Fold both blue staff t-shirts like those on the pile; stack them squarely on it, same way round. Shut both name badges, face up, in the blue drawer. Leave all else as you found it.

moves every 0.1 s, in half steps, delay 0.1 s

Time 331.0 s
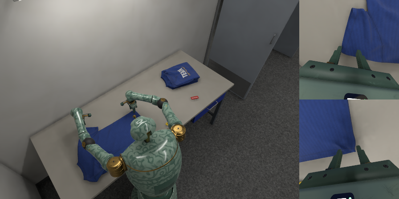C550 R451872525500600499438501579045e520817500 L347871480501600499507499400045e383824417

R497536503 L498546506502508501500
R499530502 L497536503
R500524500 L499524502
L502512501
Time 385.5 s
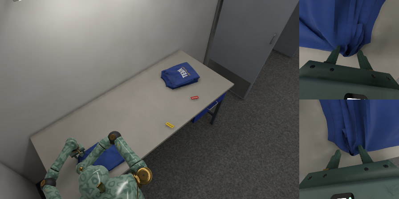C550 R383873369502600501579498561054e435793411 L352873415502600501421502439054e326831347

R481502484491500511500 L477502482491500511500
R480502483493500510500 L477502482491500509500
R480502483495500506500 L479502481495500506500
R480502483 L477500479
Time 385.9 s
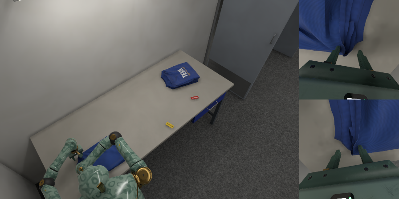C550 R379874366495600496579507561054e435797412 L347874411495600496421493439054e324829346

R479502481 L476500480
R480498483 L480496483500500500503
R494478495503500498500 L494478495502500496500
R509456509506500495504 L508456507505500494503
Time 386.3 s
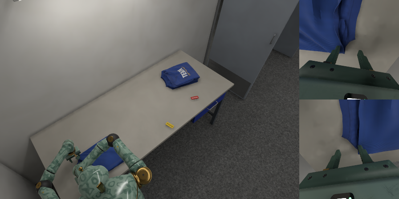C550 R375873363496600496579506561054e431796408 L343872408496600496421494439057e321829343

R515446514505500494500 L514444509505500494500
R517448513505500494500 L514448509505500494500
R510468507504500495500 L509468506
hold
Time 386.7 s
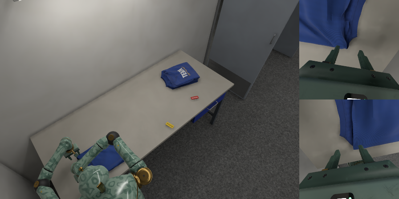C550 R378863366500600500579500561058e433787408 L346862410500600500421500439058e320823344

hold
hold
hold
hold
R509516506504500495503 L506518505504500495500e505528496
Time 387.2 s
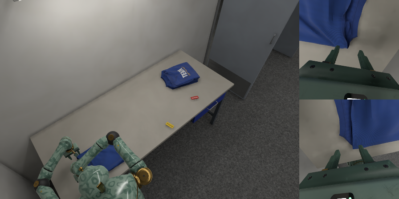C550 R378863366500600500579500561058e433787408 L346862410500600500421500439058e320823344

R517532510510500490506 L514536512509500489503
R517536510511500487500 L515542511511500487500
R513532508509500489500 L512534506512500489500
R508528504507500492500 L507530502
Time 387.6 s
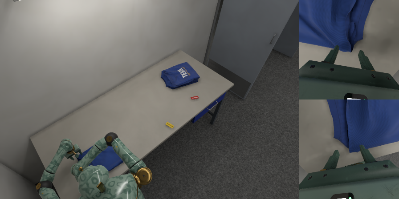C550 R381870368508599507579489561064e430789405 L348870412508599507421511439061e321833342

R504526502 L504528502
R503524500 L504524502
R503522500 L503522500
R502518499 L502518499
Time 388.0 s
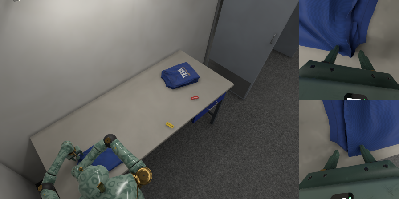C550 R382876368510599508578487561064e429792405 L349876413509599508421512439061e323837341

R502514499 L502514499
R502508499
hold
hold
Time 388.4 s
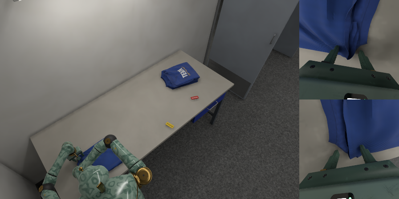C550 R382878368510599508578487561064e428794405 L349878413509599508421512439061e323838340

hold
L500500500
R500500500
R500502500 L502502499
R500504500
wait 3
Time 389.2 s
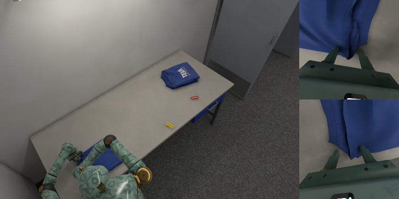C550 R382878368510599508578487561064e428794405 L349878413509599508421512439061e323838340

hold
R500502497 L500502500
hold
R500502500 L502502499
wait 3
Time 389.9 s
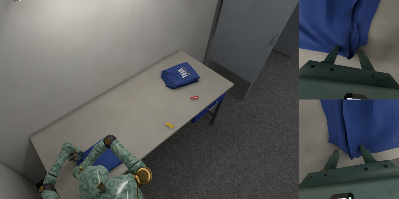C550 R382879368510599508578487561064e428794405 L349878413509599508421512439061e323838340

hold
L500502500
R502502499
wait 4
R500502500
R500504500
hold
hold
hold
R503502500500500500492 L503502500500500500492
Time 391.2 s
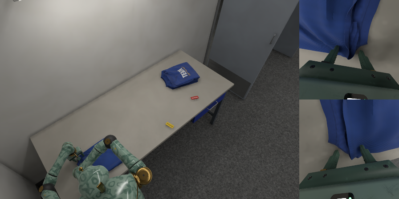C550 R382879368510599508578487561064e428795405 L349878413509599508421512439061e323839340

R505504504500500500485 L505504504500500500485
R508504504 L506504505
R508502504498500501490 L505504504500500500492
R508502507 L508504504
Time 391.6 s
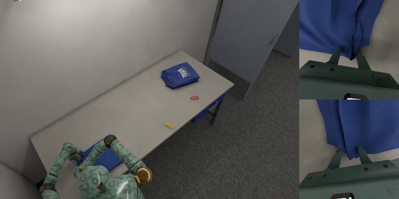C550 R383879369510599508578487561039e429795406 L350878413510599509421513440039e324839341

R508504507500500500494 L505504504498498501493
R509504506 L506504505
R509504506500500500492 L506506505498500501493
R508504507 L506506505
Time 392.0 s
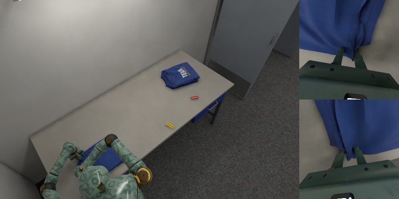C550 R385879370510599509578487561026e430794407 L351878415509599508422512439026e325838342

R506504505498500501493 L505506504500500500493
R509506506 L508506504
R509506506498500501491e511508512 L508508504498500501490
R508506507e510508510 L509508506498500501491
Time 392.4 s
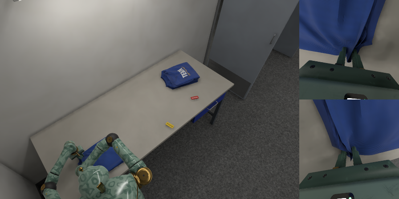C550 R386879371509599508578488561012e432794409 L353878415509599508422512439011e326838343

R508506507499502498494e505510506 L506508505499500498495
R506506505499502498494e504506505 L505508504499500498495
R505506504500500500500
hold
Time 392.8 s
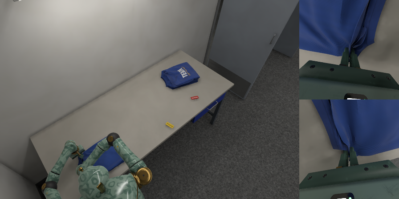C550 R387879372509599508578488561007e433794409 L353878416510599508422513439006e327838344

L503508500
hold
L503508500500500500490
hold
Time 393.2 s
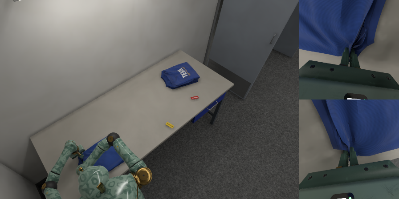C550 R387879372509599508578488561007e433794409 L354878416510599508422513439005e327838344

hold
hold
R505484504497500502500 L504488502497500502500
R506462505494500505500 L505468504495500504500
R508450507493500508490 L506452505495500506500
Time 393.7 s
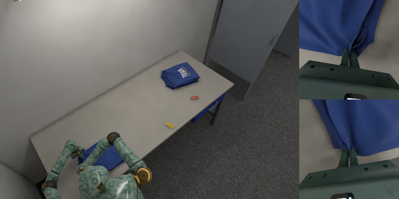C550 R387875373507600506579490561006e435792411 L354875417508599506422510439005e327836346

R508446507493500508500 L505444504495500506500
R510442507494498505500 L505444506496498505500
R512444513494496505500 L507444510498496504500
R516442518494496505500 L509442513499496506500
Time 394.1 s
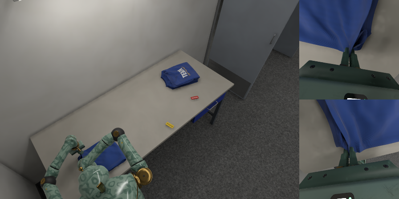C550 R389863375502600502578497563005e444785415 L355863418504600504422506438005e327826350

R519446519494496502500 L509444513499496506500
R513466511 L508466507
L503488500
hold
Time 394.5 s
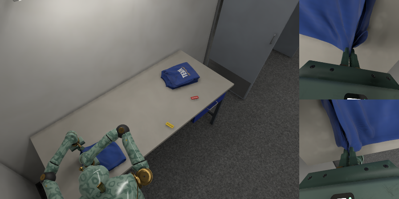C550 R392855378501600499577500564005e449781417 L357856420502600504423504436005e329820353

hold
hold
hold
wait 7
R499502498 L499502498
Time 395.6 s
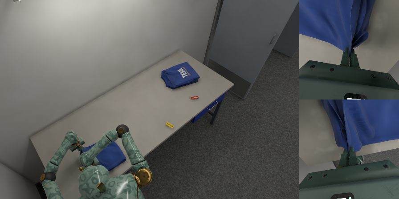C550 R392856378502600499577499564005e449781417 L357856420502600504423504436005e329820353

R492522493503502500500 L495520494500502500500
R485544486504504499500e466528490 L492538489500504497500
R481552481505504496500e457532485 L489546485501504494500
R481552481506504495500e456530480 L491546484501504494500e492548476
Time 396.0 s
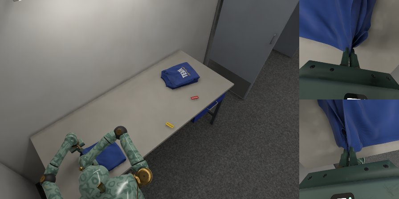C550 R389864375504600502578496562005e443786415 L355863418504600504422506438005e327825350

R487548485508502497500 L493540488504502495500
R490544490506500495500 L497536490504502495500
R491540491505500494500 L499532491504500495500
R492536493505500494500 L497528492505500496511
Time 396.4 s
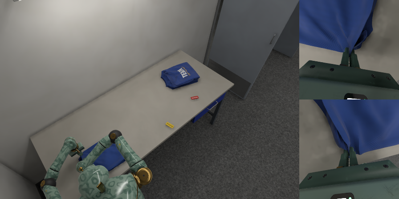C550 R386874373508599506579490561005e435791410 L354871416508599506421510439005e326834346

R495522496 L493516490
L489504488498500501517
R502500499 L489498488
L487498489497500502515
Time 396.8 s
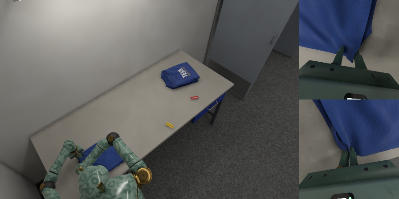C550 R386877373509599508578488561005e433793409 L352873414508599507422511439032e324835343

R500500497 L486498488498500504500
L488498487498500504516
L489498488
L487498489498500501500
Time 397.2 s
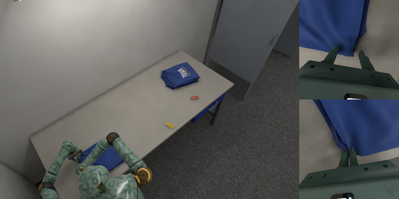C550 R386877372509599508578488561005e433793409 L349873411506600505421508439063e322835342

R500500500 L492498493498500501500
hold
hold
hold
L510494500505500494497
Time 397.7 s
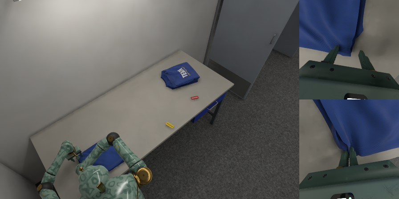C550 R386877372509599508578488561005e433793409 L348873411506600505421507439063e322834341

L520492500511500487500
L516504501509500489500
L507514500
L504520499
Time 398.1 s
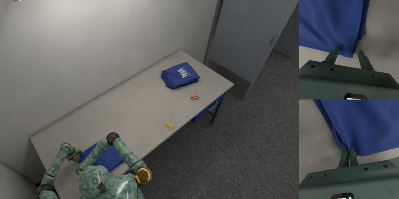C550 R386877372509599508578488561005e433793409 L350873411512599510422516439060e322837339

L503520500
L503520500
L503518500
L502512499
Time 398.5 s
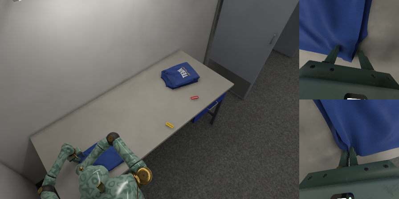C550 R386877372509599508578488561005e433793409 L351878411512599510422516440060e323840338

hold
hold
hold
hold
L500504500498500504500
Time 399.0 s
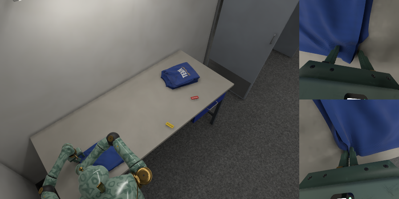C550 R386877372509599508578488561005e433793409 L351878411512599510422516440059e323840338

L499506498495500506500
L499506498493500508500
L499506498493500508500
L500506500495500506500
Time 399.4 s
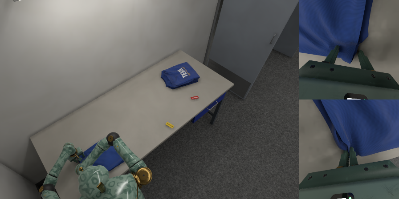C550 R386877372509599508578488561005e433793409 L351879411508599506421510439060e324839340

hold
hold
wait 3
L503506500500500500494
L504506502500500500487
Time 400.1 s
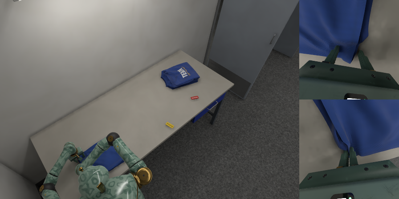C550 R386877372509599508578488561005e433793409 L351878411507600506421509439059e324838341

L507506502500500500500
L505508504500500500491
L508508504500500497500
L505508504500498497493
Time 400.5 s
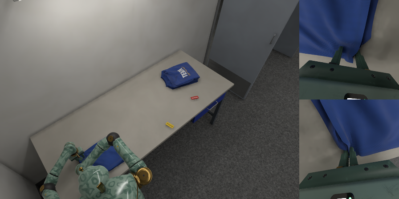C550 R386877372509599508578488561005e433793409 L352878412508599507421511440038e325839341

L505508504502500496500
L505508504503500498493
L507508502503500498500
L507508502502500496493
